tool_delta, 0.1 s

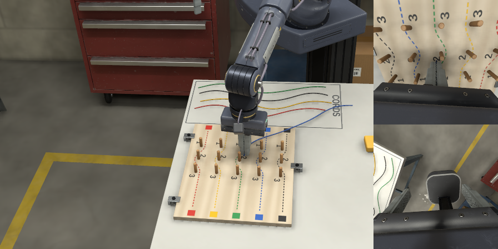R -69 917 1718, 0 100 0, -41 0 91, 110. L 62 1087 1208, 0 100 0, -95 0 30, 1. Camera 1973, -5 63 77, 100 8 0

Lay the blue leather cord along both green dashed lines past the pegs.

R500500500 L506521500500500505499
